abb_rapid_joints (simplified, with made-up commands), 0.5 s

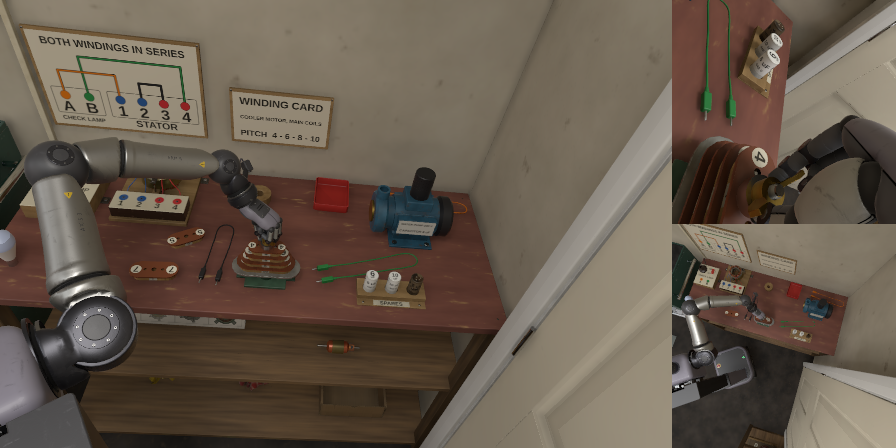R joints 115 2 -75 104 31 -51 70, 235 -535 136, 0 0 -100, -86 -51 0, 8, tips 10 24 104, 13 53 106, 6 37 58, -9 34 52. Torso joints 765. Base. Camera -386 -175 921, 53 -47 -71, -58 -81 12
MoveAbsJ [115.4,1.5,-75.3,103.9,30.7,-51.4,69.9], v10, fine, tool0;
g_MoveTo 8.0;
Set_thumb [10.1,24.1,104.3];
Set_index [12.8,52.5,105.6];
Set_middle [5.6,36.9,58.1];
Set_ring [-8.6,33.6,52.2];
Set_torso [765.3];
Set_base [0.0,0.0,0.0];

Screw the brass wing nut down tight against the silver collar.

MoveAbsJ [107.9,13.0,-79.6,84.5,33.7,-84.3,102.6], v200, fine, tool0;
g_MoveTo 0.0;
Set_thumb [17.7,51.7,93.1];
Set_index [17.8,26.3,92.5];
Set_middle [5.7,37.0,53.7];
Set_ring [-8.6,34.6,48.9];
Set_base [0.0,0.1,0.0];
